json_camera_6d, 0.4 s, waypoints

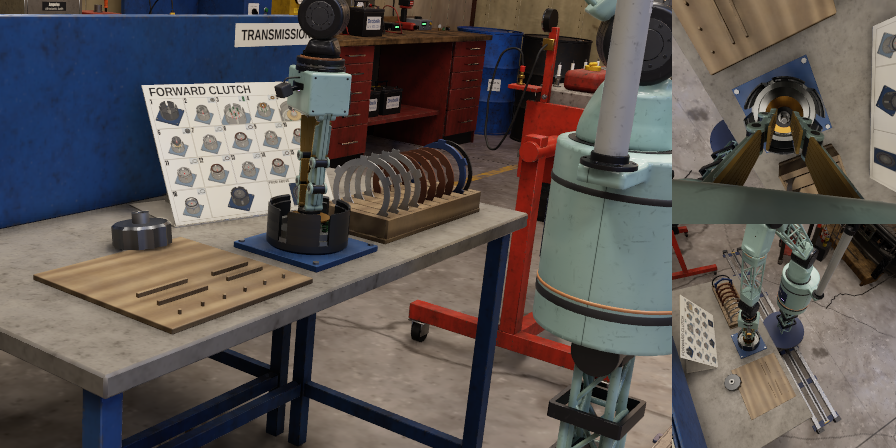R -49 -54 1819, -8 96 27, -38 -28 88, 28. Camera 535, 8 -96 -27
{"arm": {"position": [-0.049, -0.054, 1.819], "rotation": [-0.921, 0.030, -0.390, -0.382, -0.277, 0.882], "gripper": 0.028}}

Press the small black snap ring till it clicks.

{"arm": {"position": [-0.049, -0.050, 1.820], "rotation": [-0.920, 0.031, -0.391, -0.384, -0.273, 0.882], "gripper": 0.028}}
